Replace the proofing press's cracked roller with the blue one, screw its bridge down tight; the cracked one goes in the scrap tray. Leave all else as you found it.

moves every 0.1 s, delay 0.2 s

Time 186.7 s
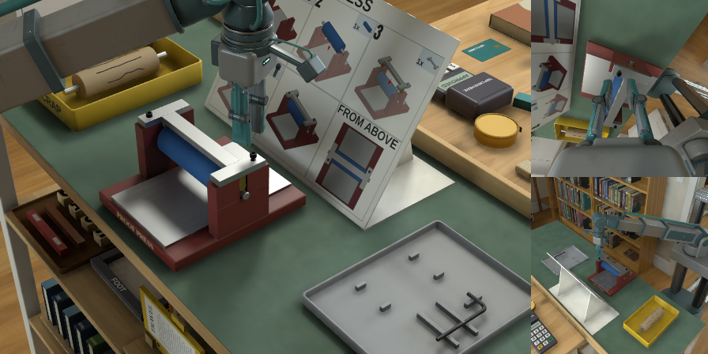C537 R496666493500600500459500409024e472616489

R501516499500478500500
R500512500500490500476
hold
hold
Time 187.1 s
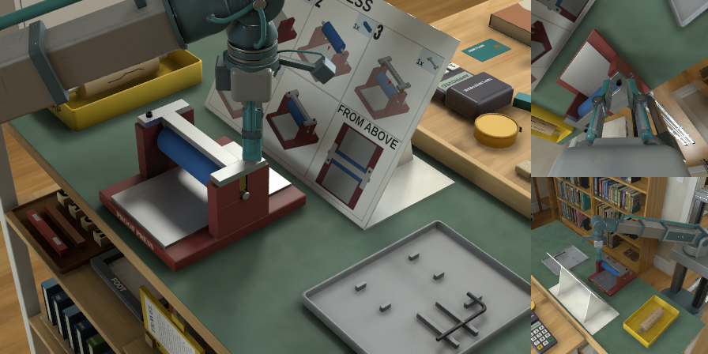C537 R497671493500600500497500400024e473621488

R500501500
hold
hold
hold
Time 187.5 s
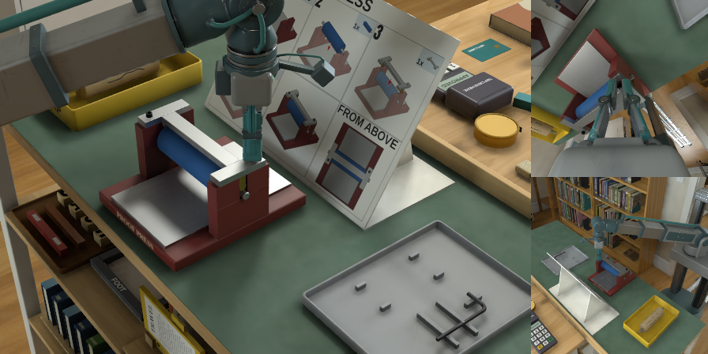C537 R497672493500600500498500400008e473623488

hold
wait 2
R500500499500523500500
R500500499500547500500
R500500499500565500500
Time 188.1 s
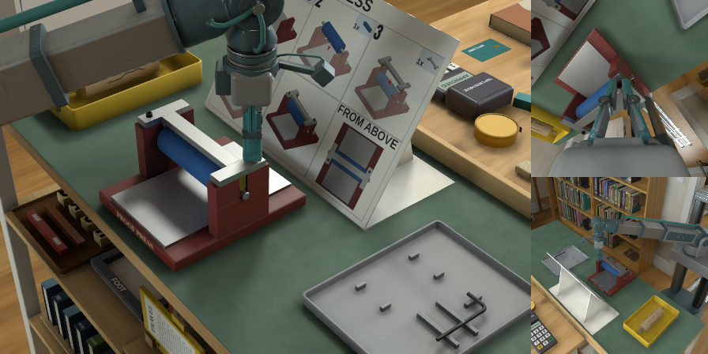C537 R497672493500600501498501400008e473623488

R500500499500572500500
R500500499500574500500
R500500499500575500500
R500500499500575500500
